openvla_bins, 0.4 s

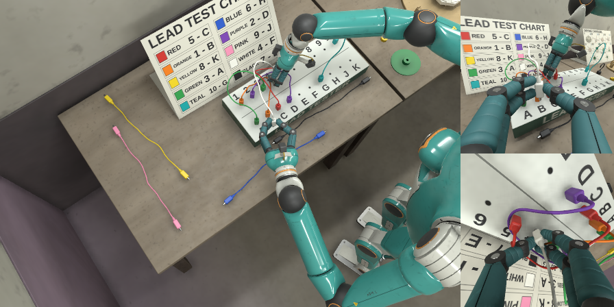R 137 -240 1418, -28 42 87, -21 85 -48, 0, tips 0 -9 144, 12 13 147, -12 2 144. L 122 -83 1288, -16 -87 47, 99 -16 5, 8, tips 0 17 144, 12 -10 146, -12 -8 147. Base. Camera 1351, 0 -32 -95

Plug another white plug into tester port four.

127 129 131 128 128 128 0 128 130 128 128 127 128 128 127 127 128 128 128 128 128 128 0 128 128 128 128 128 128 128 128 128 128 128 128
